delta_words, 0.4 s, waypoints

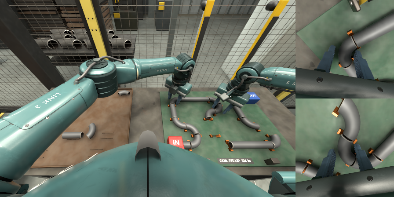R 352 437 317, 0 100 0, -72 0 69, 41. L 136 436 372, -1 100 0, 72 0 -69, 41. Base. Head 0 49. Camera 470, 0 75 66, 100 0 0

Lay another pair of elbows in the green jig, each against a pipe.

R left 1 up 23 tipaway 0 L left 2 up 22 tipaway 0 B500500500
